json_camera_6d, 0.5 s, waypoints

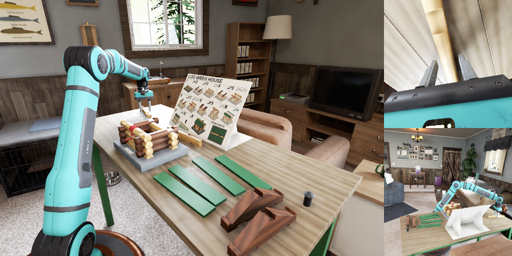R -304 -116 1348, 2 93 37, -91 17 -37, 46. Camera 405, -2 -93 -37
{"arm": {"position": [-0.304, -0.116, 1.348], "rotation": [0.408, 0.330, -0.851, -0.913, 0.166, -0.374], "gripper": 0.046}}

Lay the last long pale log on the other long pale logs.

{"arm": {"position": [-0.304, -0.109, 1.351], "rotation": [0.409, 0.330, -0.851, -0.913, 0.167, -0.374], "gripper": 0.046}}
